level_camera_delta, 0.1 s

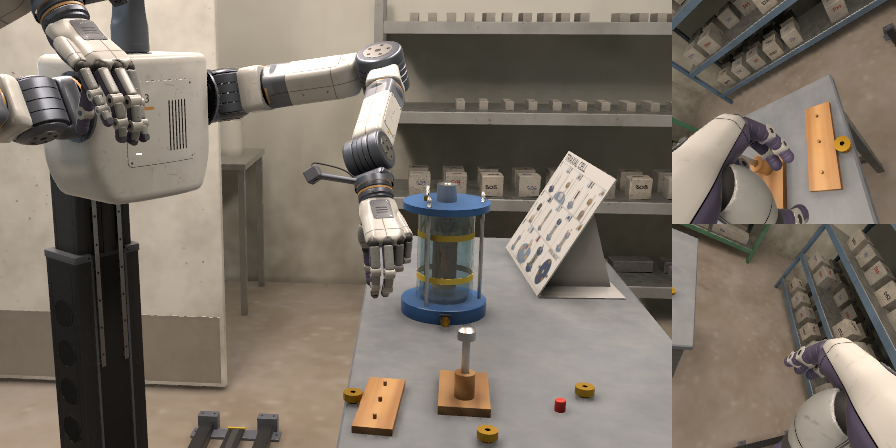R -284 126 1060, 0 100 0, 77 0 -63, 96, tips 15 -12 123, 21 106 124, 4 106 125, -13 107 122, -28 104 102. L 66 408 1320, 1 100 1, -21 -1 98, 43, tips 15 -18 124, 23 -75 126, 6 -76 125, -10 -40 66, -21 -39 59. Base. Camera 577, 0 23 97, 100 0 0

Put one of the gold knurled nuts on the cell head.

R500500500t500500500 L483524458499534500500t500500500i500500500m500500500r500500500l500500500 B500500500
